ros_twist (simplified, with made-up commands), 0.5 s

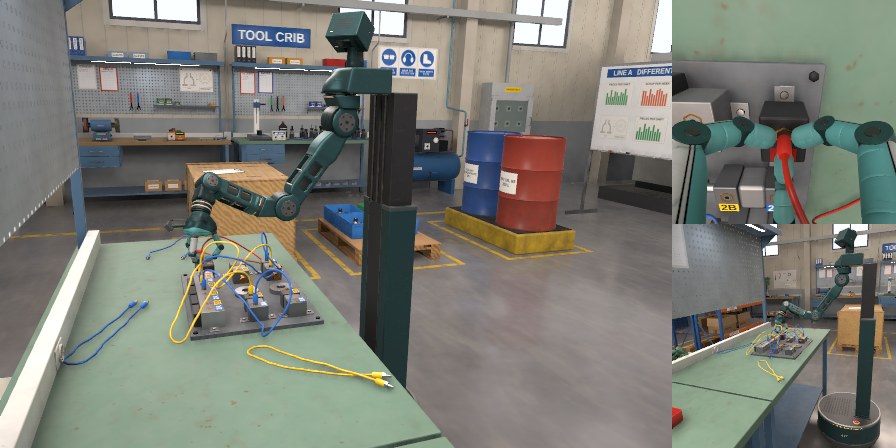R 563 110 912, 0 0 -100, -49 -87 0, 18, tips 0 -17 136, 15 8 136, -15 9 136. Base. Camera 682 1664 1414, -33 -91 -24, -94 33 2

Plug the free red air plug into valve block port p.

twist: {linear: {x: -0.001, y: 0.000, z: 0.046}, angular: {x: -0.01, y: -0.01, z: 0.00}}
gripper: {position: 0.025}
thumb: {thumb_x: 0.000, thumb_y: 0.000, thumb_z: 0.000}
index: {index_x: 0.000, index_y: 0.000, index_z: 0.000}
middle: {middle_x: 0.000, middle_y: 0.000, middle_z: 0.000}
cmd_vel: {linear: {x: 0.000, y: 0.000}, angular: {z: 0.000}}
